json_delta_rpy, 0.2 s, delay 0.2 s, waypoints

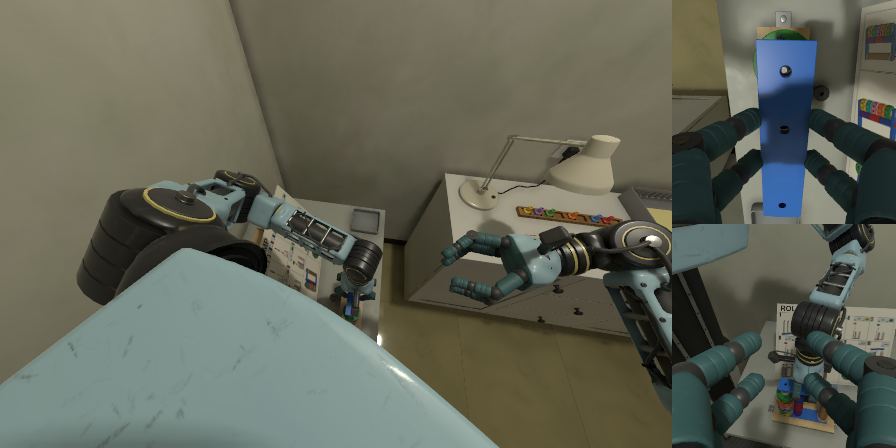R 337 -27 474, -62 71 -34, 75 66 0, 32, tips 19 -24 131, 19 24 131, -19 24 131, -19 -24 131. L 282 117 181, -1 0 -100, -51 86 1, 29, tips 19 23 129, 19 -22 130, -19 -23 130, -19 22 130. Base. Head 39 58. Camera 108 43 837, 41 34 -85, 63 -77 0

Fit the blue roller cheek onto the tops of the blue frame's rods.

{"right": {"position": {"x": -0.3, "y": 1.1, "z": 0.1}, "thumb": {"thumb_x": 0.0, "thumb_y": -0.5, "thumb_z": -0.1}, "index": {"index_x": 0.0, "index_y": 0.1, "index_z": -0.1}, "middle": {"middle_x": 0.0, "middle_y": 0.0, "middle_z": 0.2}, "ring": {"ring_x": 0.0, "ring_y": 0.2, "ring_z": -0.5}}, "left": {"position": {"x": -0.2, "y": 0.2, "z": -16.3}, "rotation": {"roll": -0.1, "pitch": -0.6, "yaw": 0.5}, "grip": 0.13, "thumb": {"thumb_x": 0.0, "thumb_y": -24.8, "thumb_z": -11.5}, "index": {"index_x": 0.0, "index_y": 39.6, "index_z": -23.3}, "middle": {"middle_x": 0.0, "middle_y": 39.5, "middle_z": -23.3}, "ring": {"ring_x": 0.0, "ring_y": -39.1, "ring_z": -23.1}}, "base": {"forward": -0.2, "left": 0.5, "turn_left": -0.1}, "head": {"pan": -0.1, "tilt": 0.0}}
